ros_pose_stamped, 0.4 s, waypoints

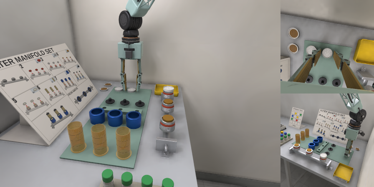R 751 -562 36, 0 0 -100, -100 -1 0, 60. Camera 582 267 389, 13 -90 -43, -99 -15 2
pose: {position: {x: 0.7512, y: -0.5619, z: 0.0360}, orientation: {x: 0.711, y: -0.704, z: -0.002, w: 0.000}}
gripper: {position: 0.0596}

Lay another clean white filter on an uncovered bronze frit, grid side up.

pose: {position: {x: 0.7514, y: -0.5619, z: 0.0341}, orientation: {x: 0.711, y: -0.704, z: -0.001, w: 0.000}}
